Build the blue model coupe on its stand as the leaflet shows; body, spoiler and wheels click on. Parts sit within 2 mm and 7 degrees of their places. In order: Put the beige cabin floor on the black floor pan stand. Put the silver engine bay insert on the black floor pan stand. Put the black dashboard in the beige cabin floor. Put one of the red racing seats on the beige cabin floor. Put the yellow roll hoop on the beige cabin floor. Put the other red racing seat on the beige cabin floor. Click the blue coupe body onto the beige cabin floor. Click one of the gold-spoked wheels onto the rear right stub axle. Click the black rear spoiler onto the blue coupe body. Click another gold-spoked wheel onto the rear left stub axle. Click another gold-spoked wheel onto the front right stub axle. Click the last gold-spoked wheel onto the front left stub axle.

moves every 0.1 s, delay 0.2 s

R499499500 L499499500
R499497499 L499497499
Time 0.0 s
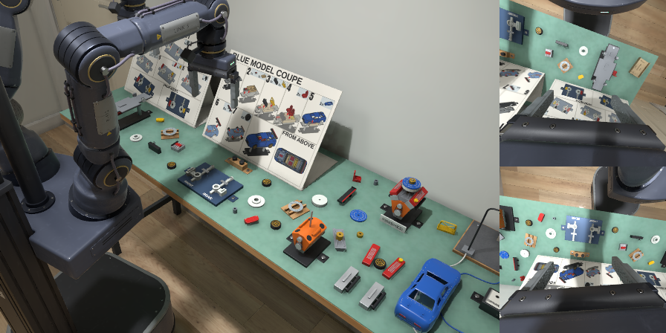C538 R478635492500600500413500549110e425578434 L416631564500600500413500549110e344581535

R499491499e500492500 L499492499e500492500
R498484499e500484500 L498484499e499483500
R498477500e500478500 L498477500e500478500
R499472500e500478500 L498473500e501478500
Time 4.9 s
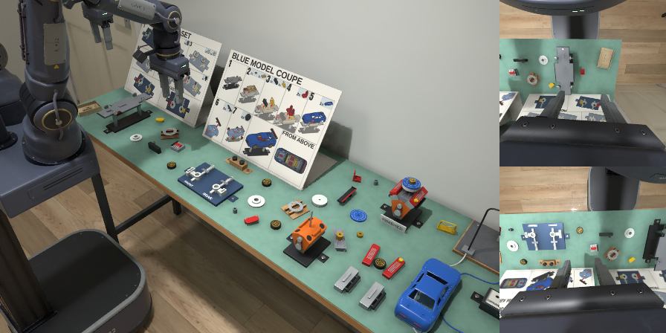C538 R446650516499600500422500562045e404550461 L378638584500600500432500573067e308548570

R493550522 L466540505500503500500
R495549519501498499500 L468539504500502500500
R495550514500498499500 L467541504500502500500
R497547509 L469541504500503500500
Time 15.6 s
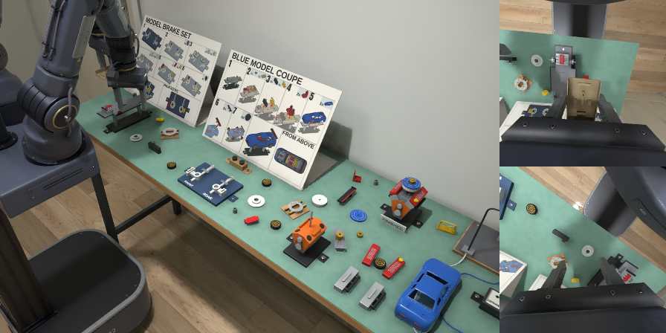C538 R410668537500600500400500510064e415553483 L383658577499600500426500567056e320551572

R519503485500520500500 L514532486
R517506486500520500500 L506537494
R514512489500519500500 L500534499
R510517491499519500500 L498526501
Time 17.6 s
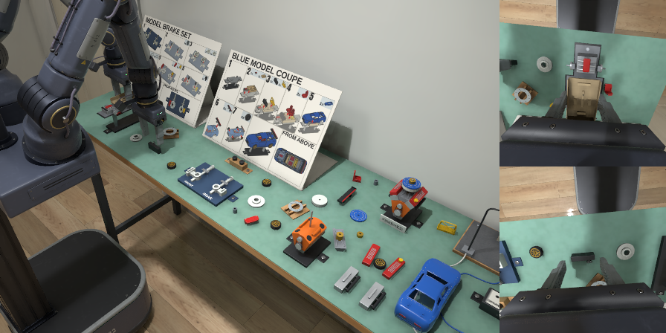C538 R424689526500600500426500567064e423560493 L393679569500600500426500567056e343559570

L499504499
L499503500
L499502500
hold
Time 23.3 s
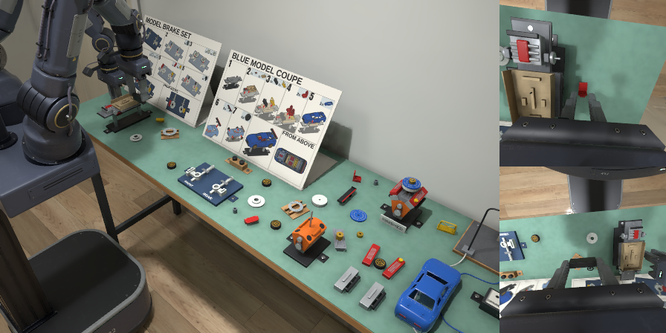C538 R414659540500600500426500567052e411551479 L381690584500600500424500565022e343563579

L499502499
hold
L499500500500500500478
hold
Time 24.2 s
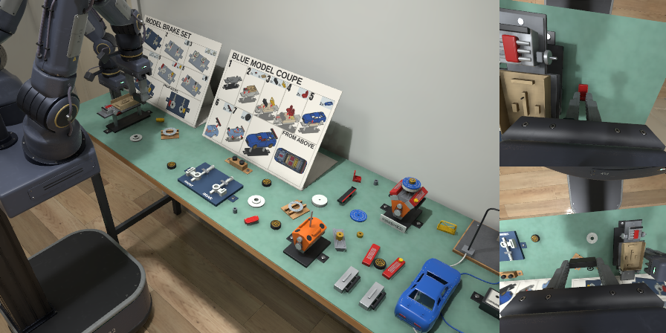C538 R414659540500600500426500567052e411551479 L381694584500600500424500565010e345565580

hold
L500485499
L499471500
L496458502
R498499501 L492453506
R489500509 L487450510500501500500
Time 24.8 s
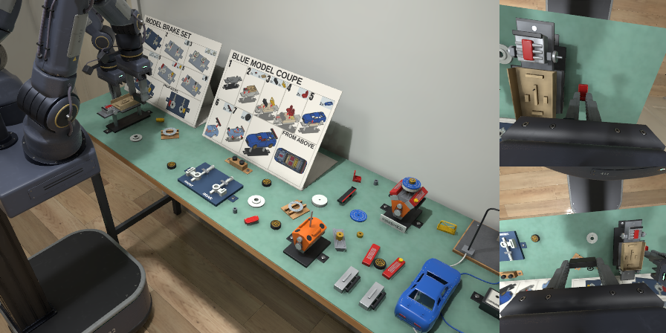C538 R414659540500600500426500567052e411551479 L381686584500600500424500565010e341562579

R478500519 L482453515
R468501529 L475461521500501500500
R461501534 L469469527
R458502537 L465478530500501501500
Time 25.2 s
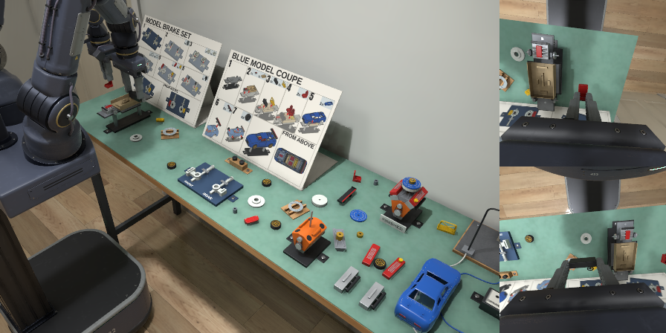C538 R410659544500600500426500567052e411551483 L376668588500600500424500565010e323553576

R460504535 L466484528500501501500
R468516528 L473490522
R477528520 L481493516500501500500
R489529509 L491497508
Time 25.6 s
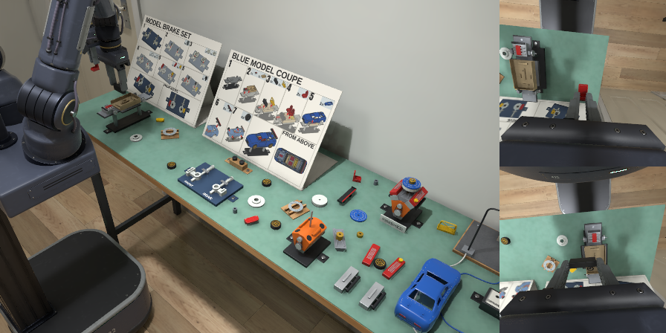C538 R392661561500600499426501567052e409554499 L361657601500600500425500567010e307550575

R496524502 L497498502
R499513498
L500499498
hold
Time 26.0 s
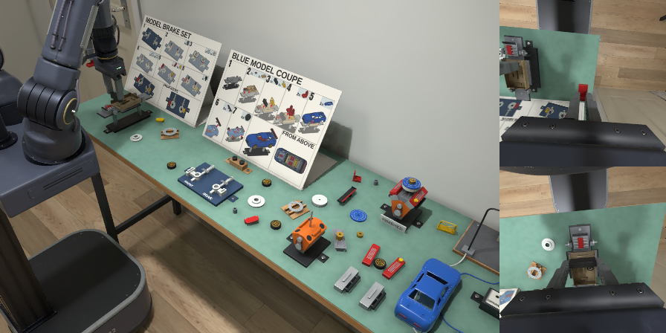C538 R388672565500600499426500567052e407558512 L358656605500600500426500567010e303550575

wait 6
L500499498
hold
hold
hold
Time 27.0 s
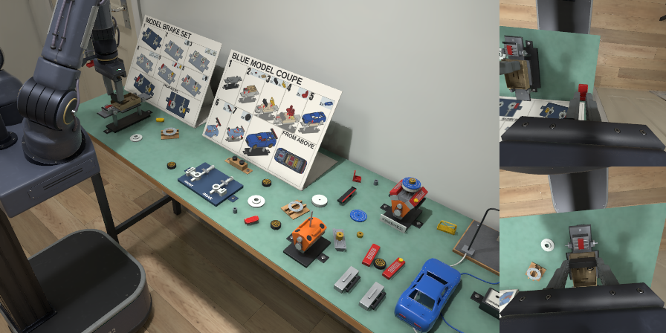C538 R388673564500600500426500567052e407558513 L358656604500600500426500567010e303550575

R500500499
R500502499
R500503499
R500504499
R500505499
R500506499
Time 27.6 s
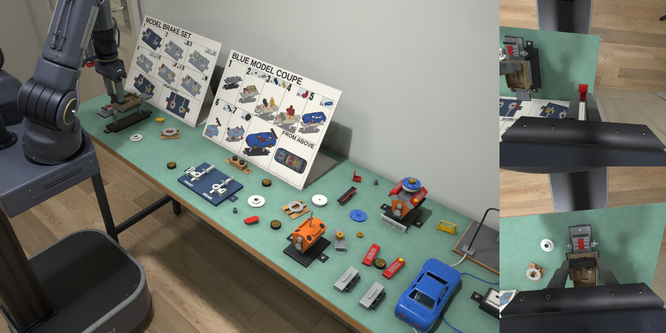C538 R388673564500600500426500567052e407559513 L358656604500600500426500567010e303550575

R499506499
R499505499
R500504499
R500503499
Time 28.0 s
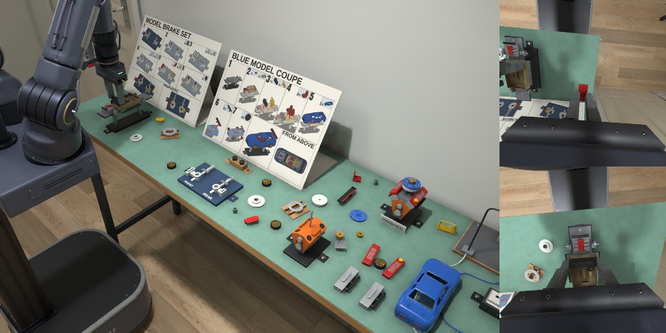C538 R388676564500600500426500567052e407560515 L358656604500600500426500567010e303550575

hold
hold
R500500499500500500510
hold
hold
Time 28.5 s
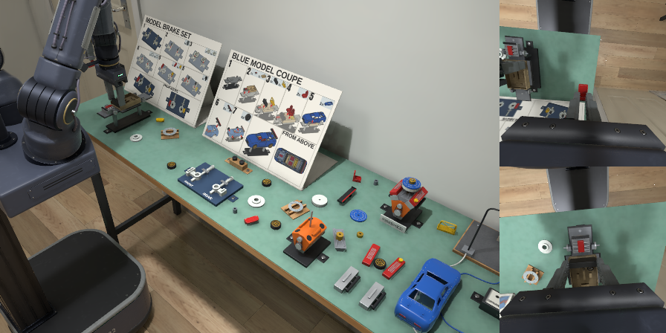C538 R388677564500600500426500567052e407560516 L358656604500600500426500567010e303550575

hold
R499494499
R499481499
R502468498500500500490e505490477
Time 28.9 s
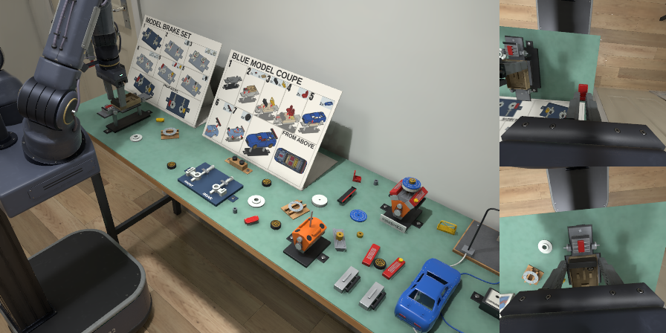C538 R388677564500600500426500567062e407560516 L358656604500600500426500567010e303550575

R508459496500499500500
R519463491500498500500
R533474485500497500500
R543488480500496500500
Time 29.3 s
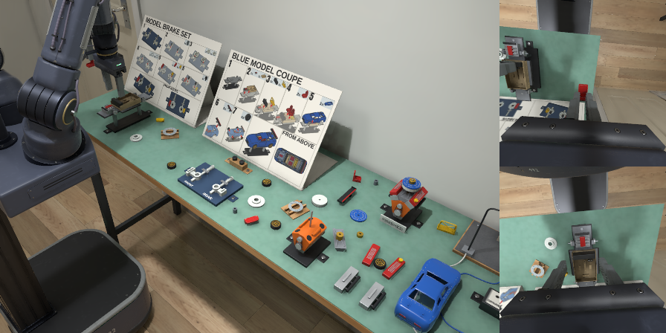C538 R389666564500600500425500566062e408556507 L358656604500600500426500567010e303550575

R547496478500496500500
R548498478500497500500
R547499478500497500500
R547500478500497499500
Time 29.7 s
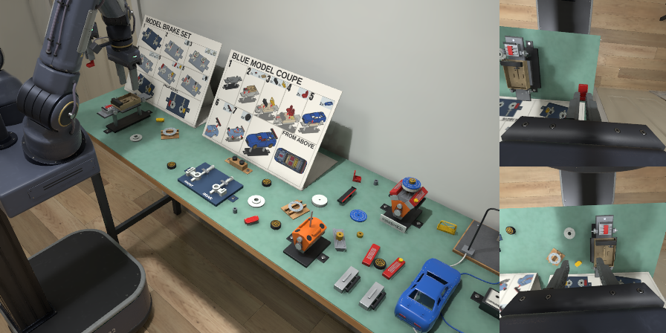C538 R406659557500600500422500562052e413554494 L358656604500600500426500567010e303550575

R546500478500497499500
R547500478499497500500
R547499479500497500500
R547499479500497499500
